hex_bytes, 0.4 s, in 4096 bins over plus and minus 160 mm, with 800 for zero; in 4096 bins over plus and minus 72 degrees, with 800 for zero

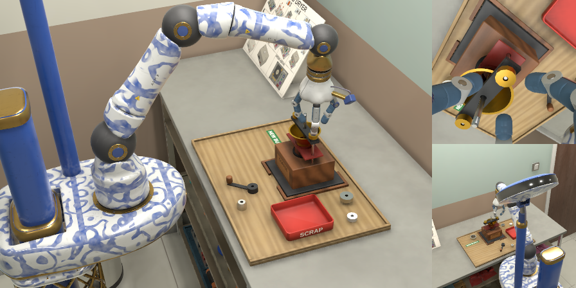R 202 894 1366, -3 99 12, -92 2 -40, 47, tips 0 -31 146, 27 16 147, -27 15 146. Base. Camera 1115, -3 57 82, 100 6 0

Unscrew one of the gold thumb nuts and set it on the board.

8118048BD7F785F7F3BCE80083D8017CB7DA8018387EA801800800800
